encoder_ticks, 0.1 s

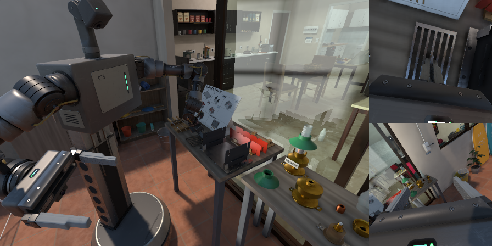R joints -33 58 54 140 -40 -10 -82, 444 -431 390, 93 32 -17, 28 -94 -21, 110. L joints 83 39 -130 118 -68 -45 40, 425 376 27, 29 32 -90, 73 -68 0, 6. Torso joints 781. Base. Camera 683 -586 634, -33 83 -45, 94 34 -4
1673,2705,2662,3639,1597,1932,1119,110,2996,2487,563,3387,1269,1536,2498,6,781,0,0,2048

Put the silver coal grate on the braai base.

1672,2703,2665,3639,1596,1934,1118,110,3058,2492,571,3457,1199,1575,2567,0,781,0,0,2048
